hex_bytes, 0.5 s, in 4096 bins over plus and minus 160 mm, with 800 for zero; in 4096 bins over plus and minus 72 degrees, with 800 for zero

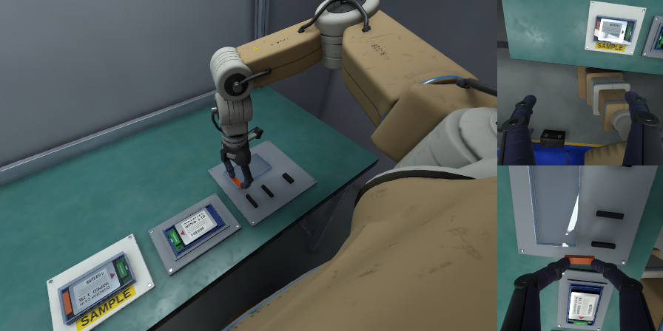R -30 504 399, 0 100 1, 65 1 -76, 30, tips 0 -23 146, 0 24 147. L -339 307 -40, 0 100 0, 71 0 71, 126, tips 0 75 146, 0 -74 147. Base. Camera 578, 0 75 66, 100 0 0

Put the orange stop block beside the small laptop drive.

3848E78CD8017FE86FE1C8008008008008008008017F5802800800800000800800800800800800800800800
